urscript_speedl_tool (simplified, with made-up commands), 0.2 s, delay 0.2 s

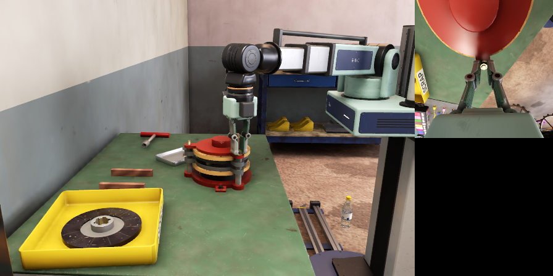R 81 288 883, 0 100 0, 93 0 38, 12. Base. Camera 401, 0 28 96, 100 0 0

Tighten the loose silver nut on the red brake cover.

speedl(in_tool([0.000, 0.000, 0.000, 0.00, 0.00, 0.35]), a=5)
rq_move(255)
set_base([0.000, 0.000, 0.00])
